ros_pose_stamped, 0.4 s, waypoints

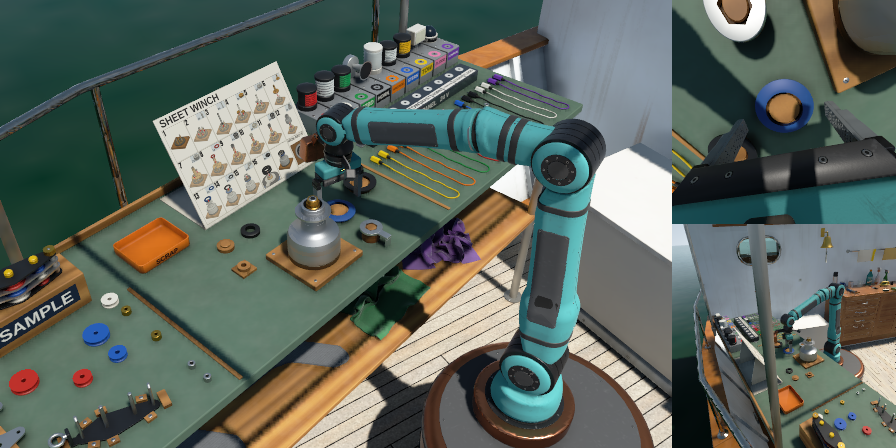R 594 227 52, 0 0 -100, 2 100 0, 108. Base. Camera -597 1037 1168, 64 -43 -64, -56 -83 0
pose: {position: {x: 0.5939, y: 0.2267, z: 0.0515}, orientation: {x: -0.011, y: -1.000, z: 0.001, w: 0.000}}
gripper: {position: 0.1077}
base: {forward: 0.0000, left: 0.0000, turn_left: 0.000}

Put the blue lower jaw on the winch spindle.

pose: {position: {x: 0.5956, y: 0.2272, z: 0.0182}, orientation: {x: -0.011, y: -1.000, z: 0.001, w: 0.000}}
